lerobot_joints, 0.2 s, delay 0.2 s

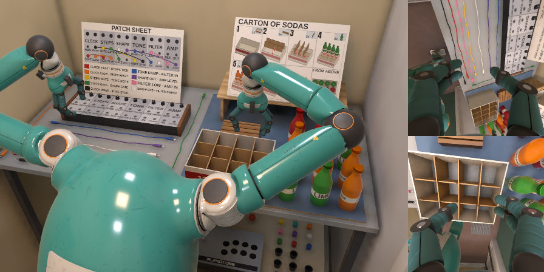R joints 138 81 -84 116 -65 92 -40, 438 -194 226, 9 2 -100, 27 -96 1, 65, tips 0 -42 146, 12 40 146, -12 41 146. L joints 145 124 -69 135 -56 106 46, 291 353 278, 28 -2 -96, 96 -4 28, 49, tips 0 34 145, 12 -32 147, -12 -33 146. Torso joints 391. Base. Camera -474 -432 955, 71 31 -63, 39 -92 -2
{"right_j1.pos": 137.9, "right_j2.pos": 80.7, "right_j3.pos": -83.7, "right_j4.pos": 115.9, "right_j5.pos": -65.3, "right_j6.pos": 91.9, "right_j7.pos": -40.3, "right_grip.pos": 52, "right_thumb_x.pos": 0.0, "right_thumb_y.pos": -42.0, "right_thumb_z.pos": 145.6, "right_index_x.pos": 11.5, "right_index_y.pos": 40.3, "right_index_z.pos": 146.5, "right_middle_x.pos": -11.5, "right_middle_y.pos": 40.7, "right_middle_z.pos": 146.4, "left_j1.pos": 144.5, "left_j2.pos": 124.3, "left_j3.pos": -68.8, "left_j4.pos": 135.5, "left_j5.pos": -56.3, "left_j6.pos": 106.3, "left_j7.pos": 46.1, "left_grip.pos": 39, "left_thumb_x.pos": 0.0, "left_thumb_y.pos": 33.8, "left_thumb_z.pos": 145.4, "left_index_x.pos": 11.5, "left_index_y.pos": -32.4, "left_index_z.pos": 146.6, "left_middle_x.pos": -11.5, "left_middle_y.pos": -32.9, "left_middle_z.pos": 146.4, "t1.pos": 390.8, "forward.pos": 0.0, "left.pos": 0.0, "turn_left.pos": 0.0}

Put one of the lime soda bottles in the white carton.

{"right_j1.pos": 137.9, "right_j2.pos": 80.9, "right_j3.pos": -83.7, "right_j4.pos": 116.0, "right_j5.pos": -65.3, "right_j6.pos": 91.9, "right_j7.pos": -40.4, "right_grip.pos": 52, "right_thumb_x.pos": 0.0, "right_thumb_y.pos": -41.9, "right_thumb_z.pos": 145.3, "right_index_x.pos": 11.5, "right_index_y.pos": 40.6, "right_index_z.pos": 146.2, "right_middle_x.pos": -11.5, "right_middle_y.pos": 41.0, "right_middle_z.pos": 146.5, "left_j1.pos": 144.6, "left_j2.pos": 124.1, "left_j3.pos": -68.7, "left_j4.pos": 135.5, "left_j5.pos": -56.2, "left_j6.pos": 106.3, "left_j7.pos": 46.3, "left_grip.pos": 39, "left_thumb_x.pos": 0.0, "left_thumb_y.pos": 33.9, "left_thumb_z.pos": 145.4, "left_index_x.pos": 11.5, "left_index_y.pos": -32.5, "left_index_z.pos": 146.3, "left_middle_x.pos": -11.5, "left_middle_y.pos": -33.0, "left_middle_z.pos": 146.3, "t1.pos": 390.8, "forward.pos": 44.4, "left.pos": 4.5, "turn_left.pos": -12.4}
